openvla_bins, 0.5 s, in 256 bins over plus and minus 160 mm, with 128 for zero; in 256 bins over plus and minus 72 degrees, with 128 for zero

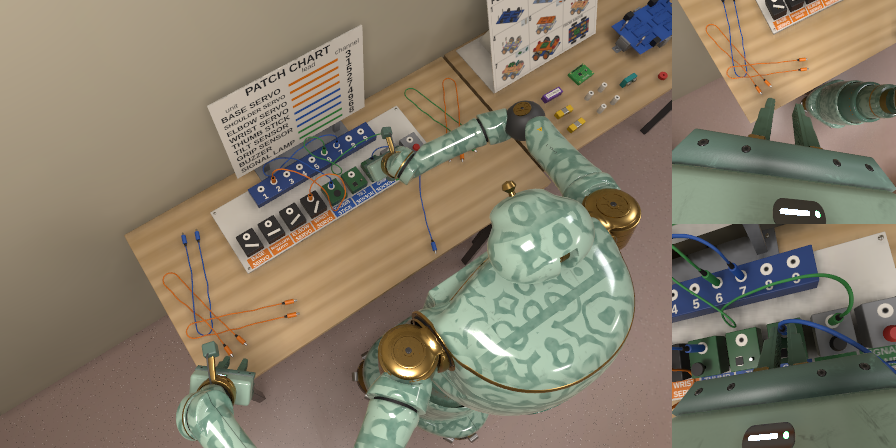R 105 -175 1520, -33 -17 93, 84 -51 20, 11. L -205 285 1102, 5 -15 99, 99 12 -4, 26. Base. Camera 1412, 1 -36 -93

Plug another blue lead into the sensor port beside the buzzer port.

128 128 128 128 128 128 59 128 128 128 128 128 128 60 128 128 128
